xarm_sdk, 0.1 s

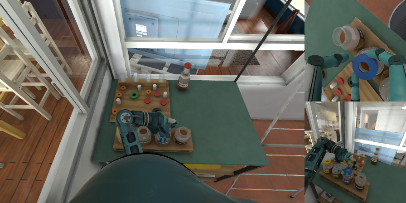R 382 -124 166, 0 -53 -85, -1 85 -53, 52, tips 0 -25 148, 33 19 152, -35 20 152. Base. Head -8 55. Camera 101 -10 819, 57 -8 -82, -14 -99 0
arm.set_servo_cartesian([382.1, -124.4, 165.8, -147.7, 0.0, -179.5])
arm.set_gripper_position(302)
arm.move_thumb(0.0, -24.5, 148.1)
arm.move_index(33.3, 19.2, 152.3)
arm.move_middle(-35.2, 20.3, 151.9)
base.move(0.0, 0.0, 0.0)
head.move(-8.0, 55.1)

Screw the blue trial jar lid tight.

arm.set_servo_cartesian([382.9, -124.3, 166.7, -147.7, 0.0, -180.5])
arm.set_gripper_position(207)
arm.move_thumb(0.0, -33.5, 150.1)
arm.move_index(25.3, 14.2, 149.3)
arm.move_middle(-24.2, 14.3, 148.9)
head.move(-7.9, 55.1)
